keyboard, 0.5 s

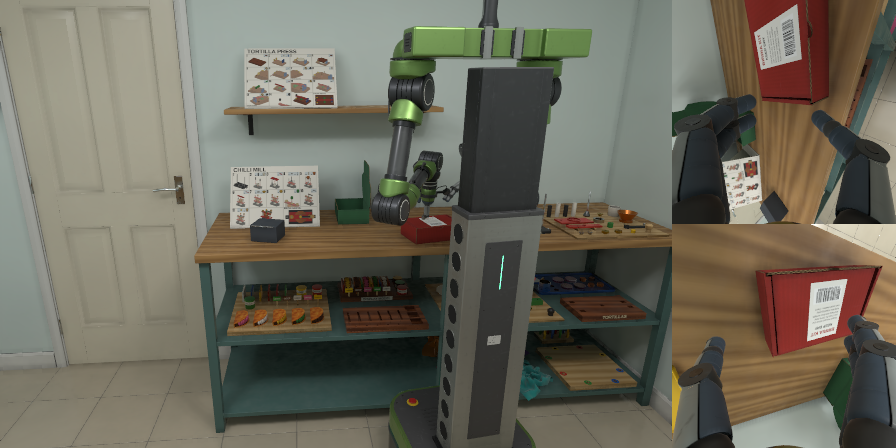R 538 512 1949, -37 93 -3, -87 -36 -34, 126, tips 0 -75 146, 12 74 147, -12 74 147. L 350 498 1806, 0 72 70, 0 70 -72, 60, tips 0 39 145, 12 -38 147, -12 -38 146. Base. Camera 1542, 0 30 95, 100 1 0

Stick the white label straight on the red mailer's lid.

R> d9 r8 w8 i1
